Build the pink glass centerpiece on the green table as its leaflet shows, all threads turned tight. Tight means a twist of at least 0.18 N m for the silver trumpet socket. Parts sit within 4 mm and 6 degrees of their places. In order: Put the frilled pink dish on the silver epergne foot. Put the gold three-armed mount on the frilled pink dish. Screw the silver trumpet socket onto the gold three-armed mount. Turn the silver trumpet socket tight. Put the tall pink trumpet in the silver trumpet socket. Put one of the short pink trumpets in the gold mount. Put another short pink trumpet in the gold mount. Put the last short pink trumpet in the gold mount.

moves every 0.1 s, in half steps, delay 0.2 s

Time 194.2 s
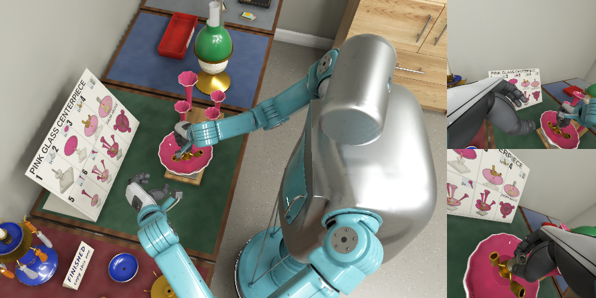C558 R476792429496600499453500588018t512531623i525560624m507568626e548768446 L461742368529565570592500462040t515481625i524426626m506425625e515735272

R505498504t502506499i499498500m500495499
Rt500499500i500501500m500501500
R505498504t500499500i500501500m500501500
R503494503t500501499i500499499m500499499
R503476505500500500500t500501500i499499500m500499500e510512463
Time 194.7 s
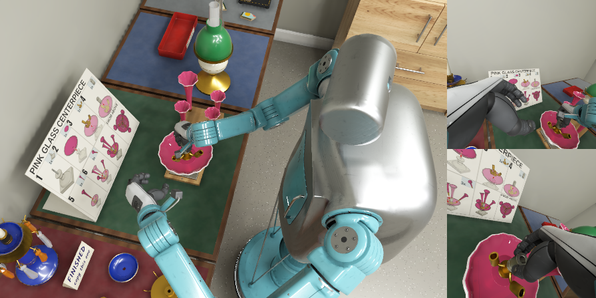C558 R476792429497600499453500588022t512529624i525562625m507569626e548768446 L461742368529565570592500462040t515481625i524426626m506425625e515735272

R503458511499500504500t500498500i499501500m500503500e518518443
R504456537494500513500t502491500i500511500m499509500e529516479
R505466568488498521500t502489500i499514500
R513480587486496527500t502491500i499511500m499505499
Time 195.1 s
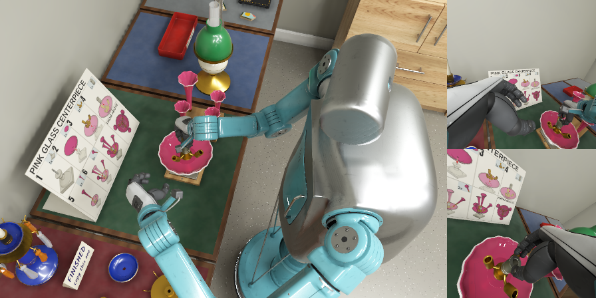C558 R477787430496600498454500589024t512528624i525563625m507569626e549770439 L461742368529565570592500462040t515481625i524426626m506425625e515735272

R526490591485498531500
R542492587483502530500t501499501
R555492584483504530500
R566494581483508530500
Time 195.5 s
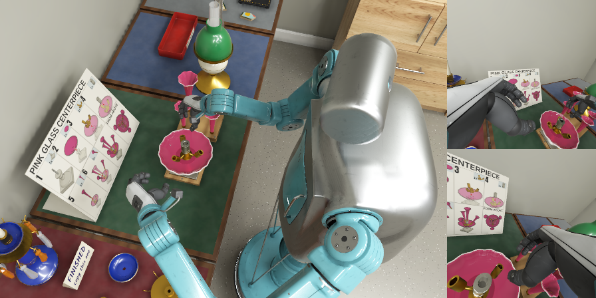C558 R480782449475596486452500588044t514517624i524576625m506577625e562773448 L461742368529565570592500462040t515481625i524426626m506425625e515735272

R569498580483510529500e630494527
R558502581485512529500e618486517
R541506581487514530500
R522512583489516530500
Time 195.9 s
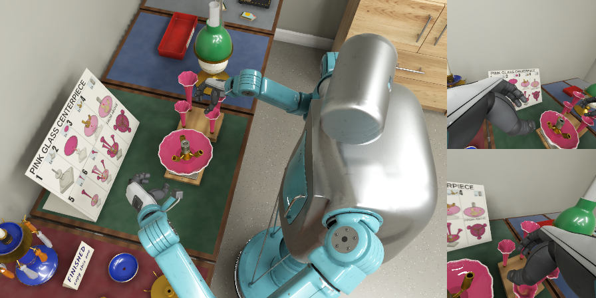C558 R493780466454586477457501590044t515517625i524576625m506577625e588774456 L462742368529565570592500462040t515481625i524426626m506425625e515735272

R503518584489516530500
R486522583492516529500
R472526575492516527500
R463528550494512519500
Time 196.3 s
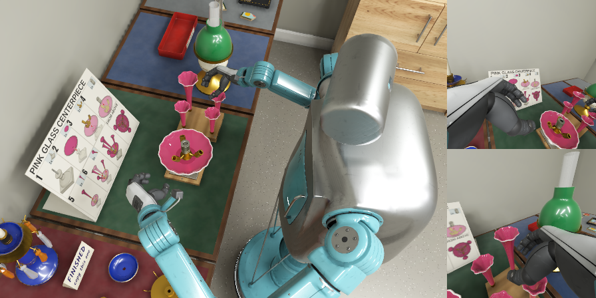C558 R496782481436573476466501594044t515517625i524576625m506577625e603771455 L462742368529565570592500462040t515481625i524426626m506425625e515735272

R463526521497506510500
R476516504
hold
hold
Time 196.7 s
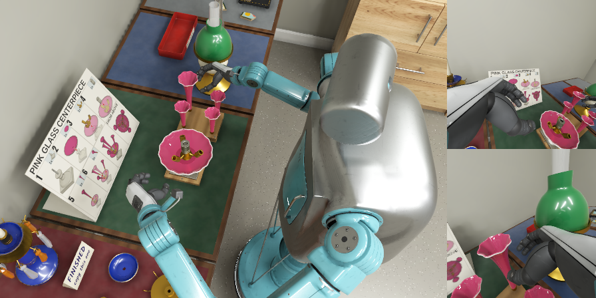C558 R488787492425562478473501596044t515517625i524576625m506577625e599773454 L461742368529565570592500462040t515481625i524426626m506425625e515735272

hold
hold
R487510496501500502500
R475520493
R467526491501500502500
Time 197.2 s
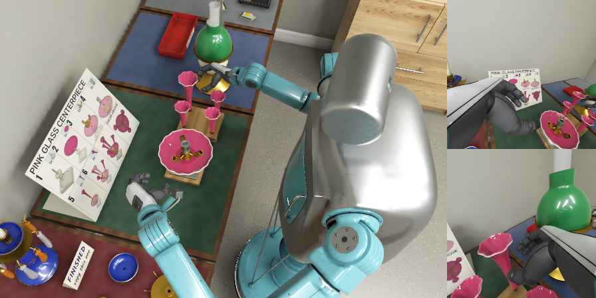C558 R488788492424562479473501596044t515517625i524576625m506577625e598773453 L461742368529565570592500462040t515481625i524426626m506425625e515735272

R467526491
R472522490e475506493
R479518494t500504499i500498500m500498500e482504497
R487510496t500506499i500496500m500496500e488502499
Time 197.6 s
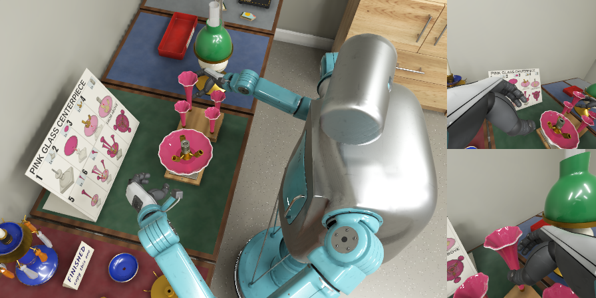C558 R481793490424561479473499596044t515517625i524576625m506577625e593775450 L461742368529565570592500462040t515481625i524426626m506425625e515735272

R494504498i500496500
Rt500504500i500496500m500496500
Ri500496500m500496500
Rt500502500i500496500m500496500
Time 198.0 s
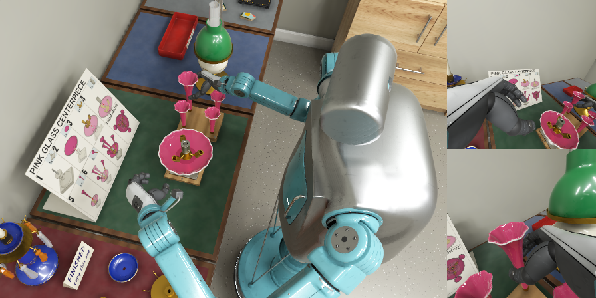C558 R479795490424561479473499596036t515522624i524573625m506574625e590776450 L461742368529565570592500462040t515481625i524426626m506425625e515735272

Rt500503500i500496500m500496500
Rt500503500i500496500m500496500
Rt500503500i500496500m500496500
Rt500503500i500496500m500496500
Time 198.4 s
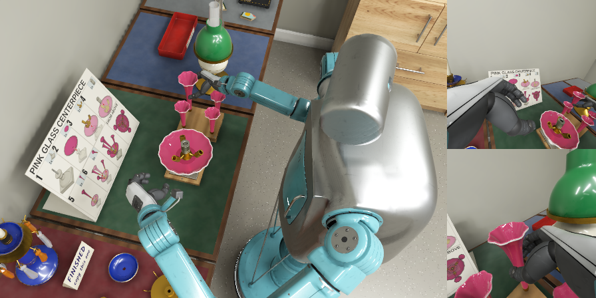C558 R479795490424561479473499596028t515525624i524568625m506569625e590776450 L461742368529565570592500462040t515481625i524426626m506425625e515735272

R500498500t500503500i500496500m500496500
R500490500t500499500i500501500m500496500
R500478500i500501500m500496500
R500464500t500501500i500499500m500501500
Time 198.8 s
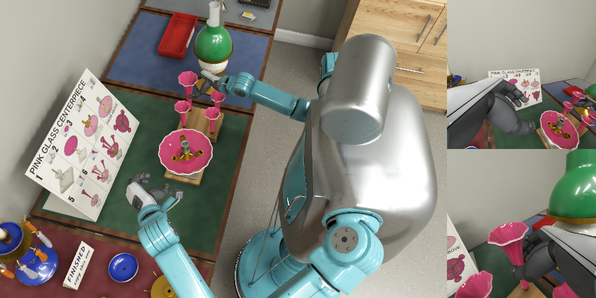C558 R479795490424561479473499596023t515527624i524565625m506565625e590776450 L461742368529565570592500462040t515481625i524426626m506425625e515735272

R500458500t501507499i500496500m500500499
R500458500t502512498i499494499m500498499
R500464500t502512497i499494498m500496498
R500480500m500495498
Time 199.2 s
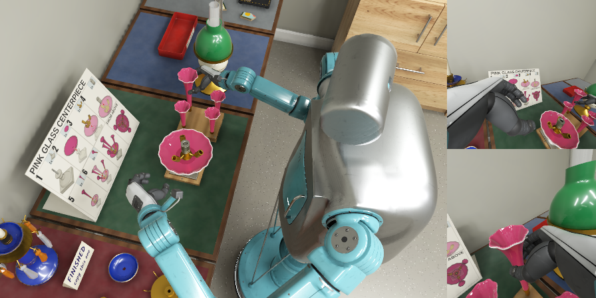C558 R479788490424561479473499596024t514526624i524565626m506564625e589775451 L461742368529565570592500462040t515481625i524426626m506425625e515735272

Ri499493498
hold
Rm500495499
hold
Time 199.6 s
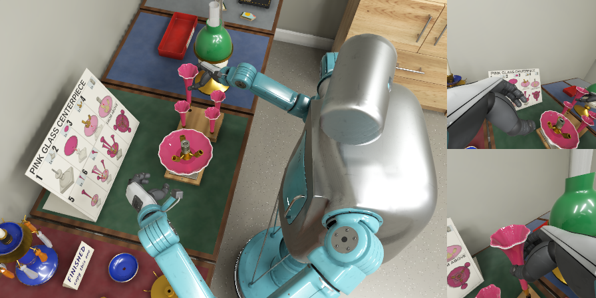C558 R479784490424561479473499596021t515528624i524564625m506564625e589775452 L461742368529565570592500462040t515481625i524426626m506425625e515735272

hold
R501474498502492501500
R502444494502482499500
R503420490502472499500
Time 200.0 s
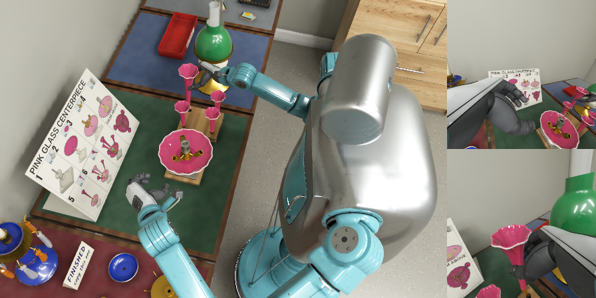C558 R479783489424561479473499596021t515528624i524564625m506563625e589775452 L461742368529565570592500462040t515481625i524426626m506425625e515735272

R502408484502466499500e508456594
R501404473502464499500
R499406460502462499500
R495414444502462499500
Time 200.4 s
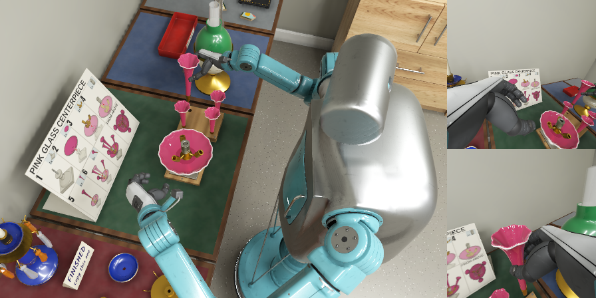C558 R479766486430562465453498588021t515528624i524564625m506563625e590769467 L461742368529565570592500462040t515481625i524426626m506425625e515735272

R494422434501462498500
R492436421501462498500
R491450410500462500500
R490468404498462499500
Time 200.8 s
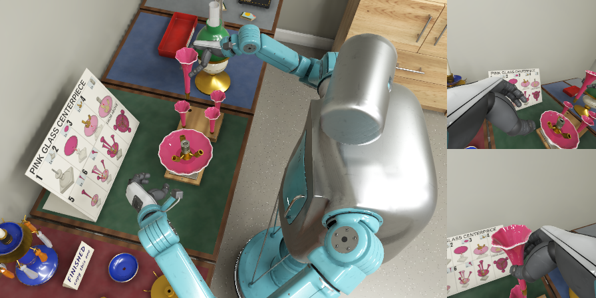C558 R479751475441564450433497575021t515528624i524564625m506563625e586760481 L461742368529565570592500462040t515481625i524426626m506425625e515735272

R491484400499462498500
R493502400499462498500
R497514403496462499500
R497524410496464499500
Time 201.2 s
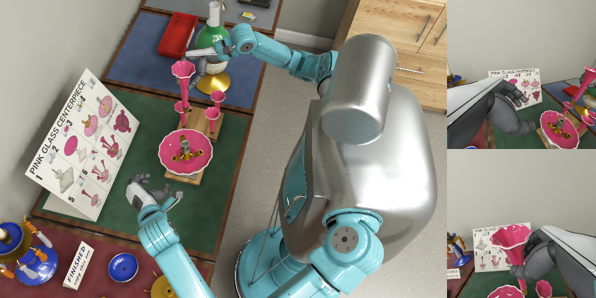C558 R478743452461565435414498550021t515528624i524564625m506563625e577756486 L461742368529565570592500462040t515481625i524426626m506425625e515735272

R498532420498470499500
R498536448499480498500
R501536473498490499500
R500522492500496500500
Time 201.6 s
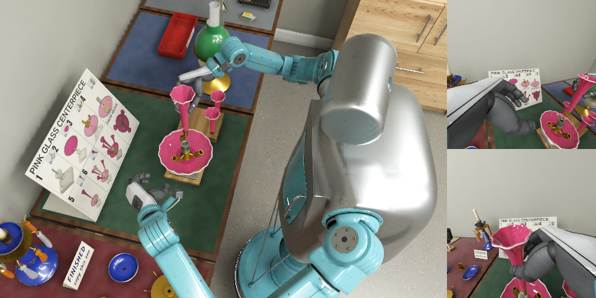C558 R478748435477564427405500530021t515528624i524564625m506563625e571757483 L461742368529565570592500462040t515481625i524426626m506425625e515735272

hold
R500500500
hold
hold
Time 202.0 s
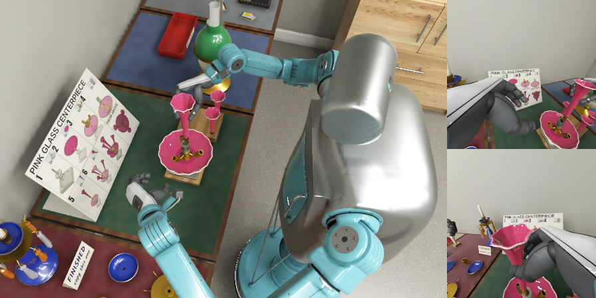C558 R478753431481564425403501525021t515528624i524564625m506563625e571759481 L462742368529565570592500462040t515481625i524426626m506425625e515735272

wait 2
R494504505
R491506508
R492504506
R497502503
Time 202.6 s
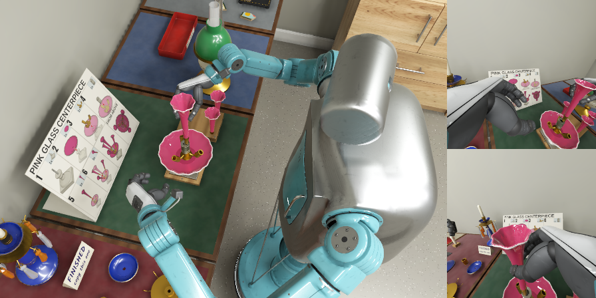C558 R478753432481564425403501525021t515528624i524564625m506563625e571759481 L461742368529565570592500462040t515481625i524426626m506425625e515735272

hold
hold
hold
hold
Rt500511498i500495499
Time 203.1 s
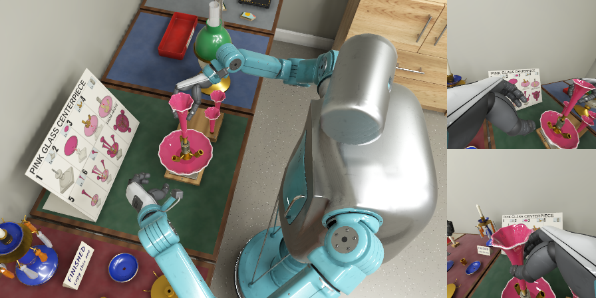C558 R477754432481564425403501525021t515528624i524564625m506563625e571759481 L461742368529565570592500462040t515481625i524426626m506425625e515735272

hold
hold
hold
hold
R501504498
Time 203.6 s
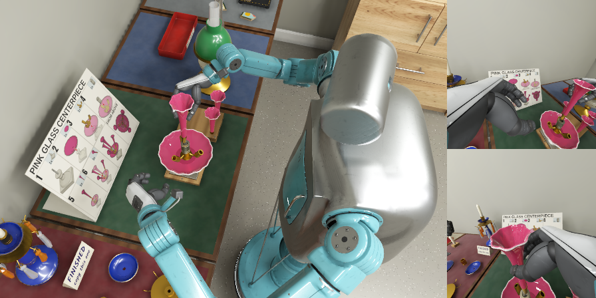C558 R477754432481564425403501525021t514528624i524564626m506563625e571759481 L461742368529565570592500462040t515481625i524426626m506425625e515735272

R501508496
R501510496
R501510498
R500510500
R500498500
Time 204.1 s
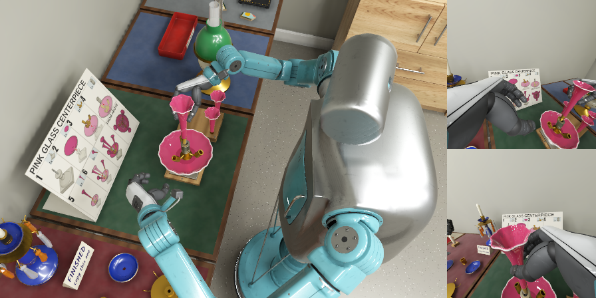C558 R477755432481564425403501525021t514528624i524564626m506563625e572759481 L461742368529565570592500462040t515481625i524426626m506425625e515735272

hold
hold
R500500500t502511497m499494497
hold
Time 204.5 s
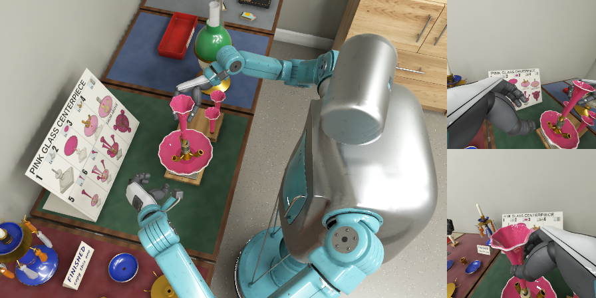C558 R477755432481564425403501525021t514528624i525564626m507563625e572759481 L461742368529565570592500462040t515481625i524426626m506425625e515735272

hold
R499494502
R499488502
R500490500
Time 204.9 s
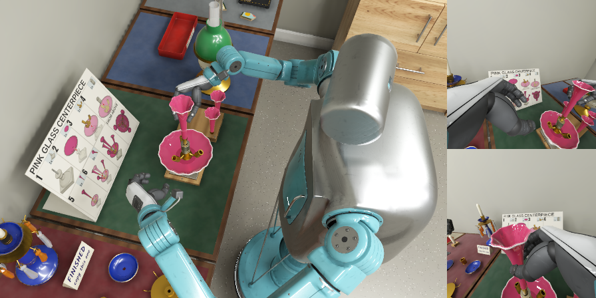C558 R477755432481564425403501525021t515528624i525564626m506563625e572759481 L462742368529565570592500462040t515481625i524426626m506425625e515735272

hold
hold
hold
hold
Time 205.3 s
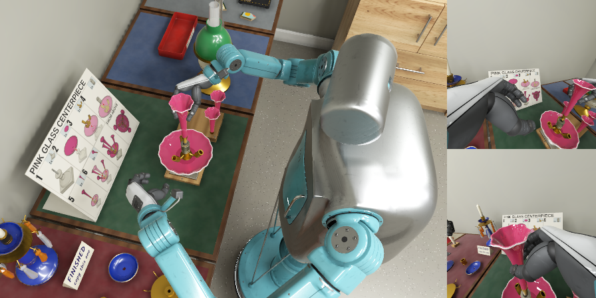C558 R477754432481564425403501526021t515528624i525564626m506563625e571759481 L461742368529565570592500462040t515481625i524426626m506425625e515735272

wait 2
R500502500
R501506498
R501508498
R501510498
R500510500
R500510500i498494498m500495498
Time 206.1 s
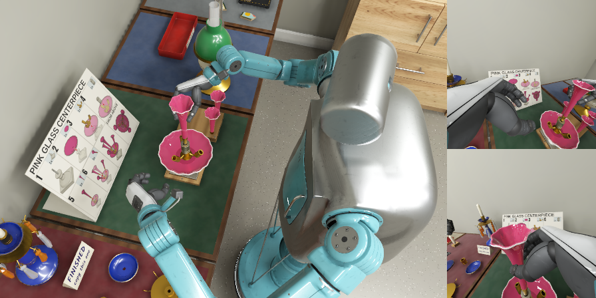C558 R477755432481564425403501525021t515528624i525564626m506563625e572759481 L461742368529565570592500462040t515481625i524426626m506425625e515735272

R500510500
R501512498
R501512498
R502510501
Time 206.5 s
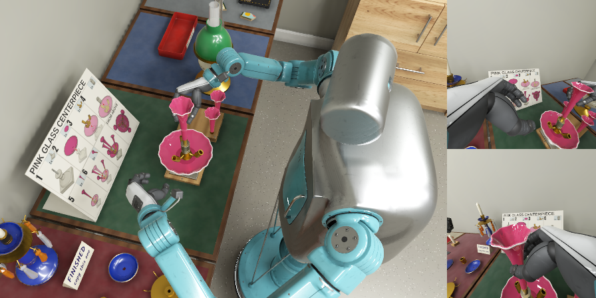C558 R477757431481564425403501525021t515528624i524563625m506563625e573760480 L461742368529565570592500462040t515481625i524426626m506425625e515735272

R502510501501500502500
R500510500
R501510498
R501510498
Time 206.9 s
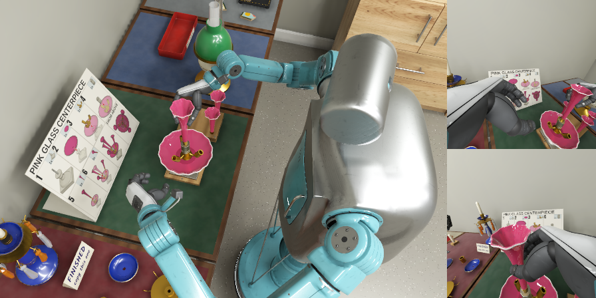C558 R477760431481564425403501526021t515528624i523563625m506563625e574761480 L461742368529565570592500462040t515481625i524426626m506425625e515735272

R502508499
Rt500511498m500496499
R500500500
hold
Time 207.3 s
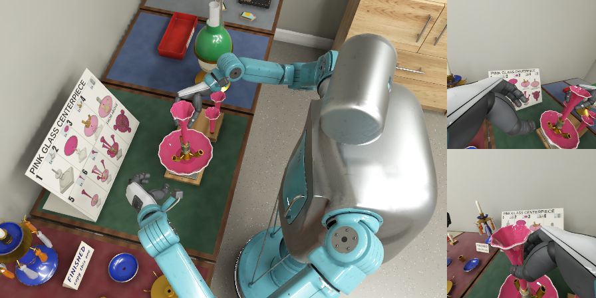C558 R477762431480564426403500526021t515528624i523563625m506563625e575761479 L461742368529565570592500462040t515481625i524426626m506425625e515735272

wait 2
Rt500505498i500497499m500498499
Rt500500499i500499500m500499500
Rt500499500i500501500m500501500
Rt500499500i500502500m500502500
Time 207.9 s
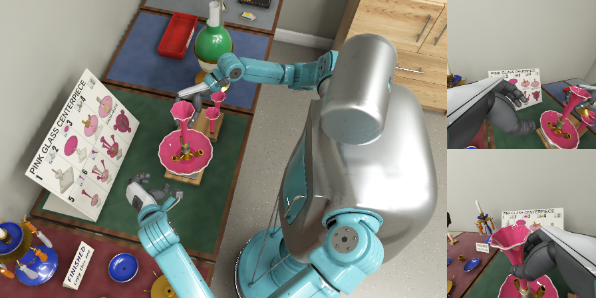C558 R477762431480564426403500526021t515528625i523564625m506563625e575761479 L462742368529565570592500462040t515481625i524426626m506425625e515735272

Rt500498500i500503500m500503500
R501498504t500498500i500503500m500503500
R507486519t500493500i500508500m500508500
R514474537t500492500i500510500m500510500
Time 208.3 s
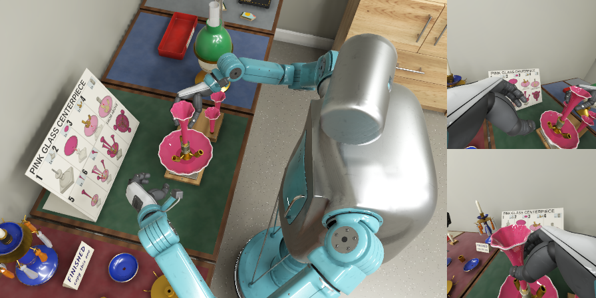C558 R477762431480564426403500526025t515526625i524565625m506565625e575761479 L461742368529565570592500462040t515481625i524426626m506425625e515735272

R526474562499506502500i500508500
R540484578499512502500t501501500i500500499m500501500
R553502584499516502500i500497500
R560518582499520502500e596498492
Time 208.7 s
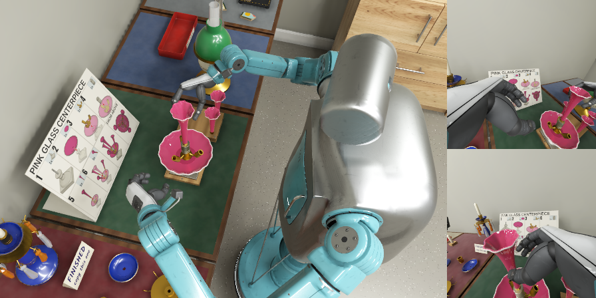C558 R480758439479564426404499527042t515518624i524575626m506575625e579758483 L461742368529565570592500462040t515481625i524426626m506425625e515735272

R562528580498522501500
R562530580497522503500
R562530582499518504500
R559530584501516504500
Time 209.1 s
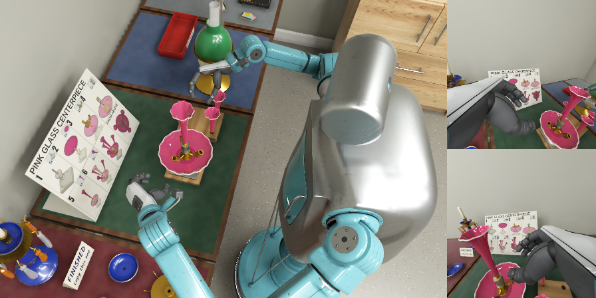C558 R492760456467563429408498540036t515521624i524572626m506573625e599756483 L462742368529565570592500462040t515481625i524426626m506425625e515735272

R557530583501512504500
R555534582500508506500
R550546579498504506500
R540562572499502504500
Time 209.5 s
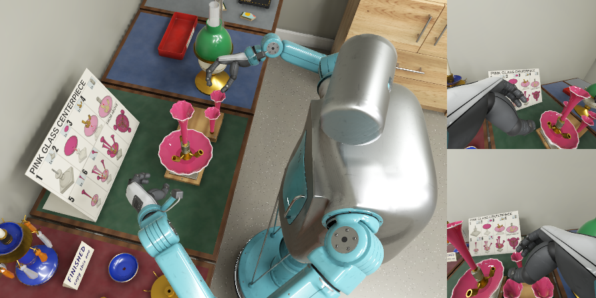C558 R504766474457561433414495551036t515521624i524572626m506573625e614755476 L462742368529565570592500462040t515481625i524426626m506425625e515735272

R525578557500502500500
R509590540499502496500
R496598522498504491500
R488594507499506489500
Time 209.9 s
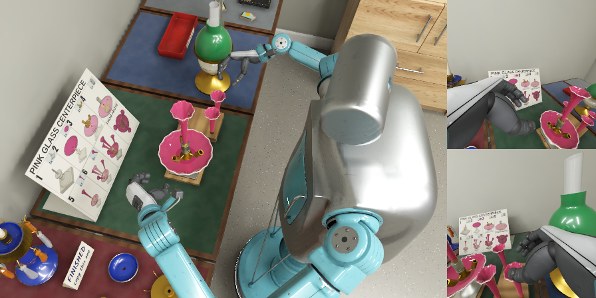C558 R513779489453559434416493553036t515521625i524572626m506573625e617757472 L462742368529565570592500462040t515481625i524426626m506425625e515735272

R484574491500506492500
R482550482502504494500
R487526486
hold
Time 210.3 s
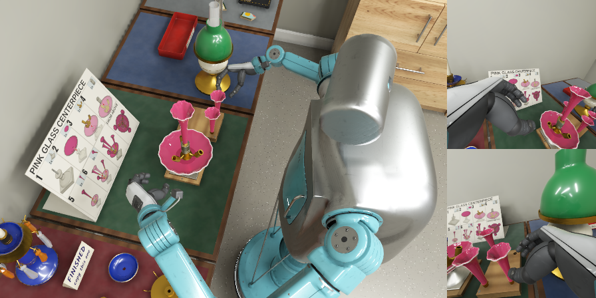C558 R511798492455561435417499556036t515521625i524572626m506573625e612762469 L461742368529565570592500462040t515481625i524426626m506425625e515735272

hold
hold
hold
R491514487
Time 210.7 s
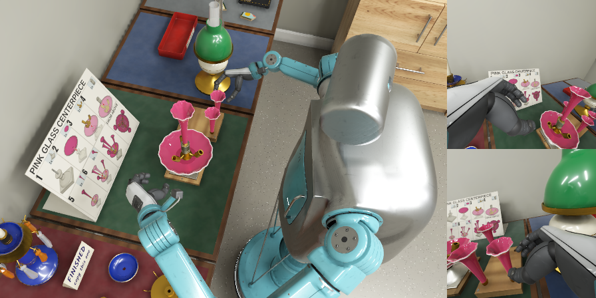C558 R509801490455561435418499557036t515521625i524572626m506573625e610763469 L461742368529565570592500462040t515481625i524426626m506425625e515735272

R482528474
R480530469
R481522474t500503500i500497500m501498500
R488514484t500505500i500494500m501496500
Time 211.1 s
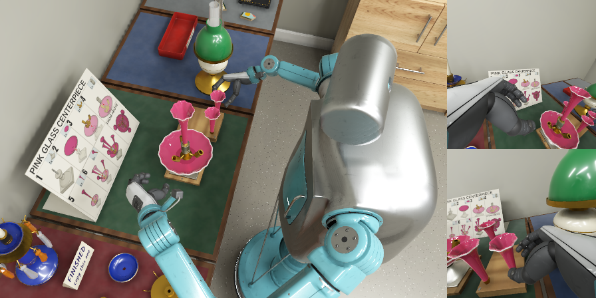C558 R507805487455562435418499557036t515521625i524572626m506573625e609764467 L461742368529565570592500462040t515481625i524426626m506425625e515735272

R495506494m500496500
Rt500505500i500494500m500496500
Rt500505500i500494500m500496500
Ri500494500m500496500
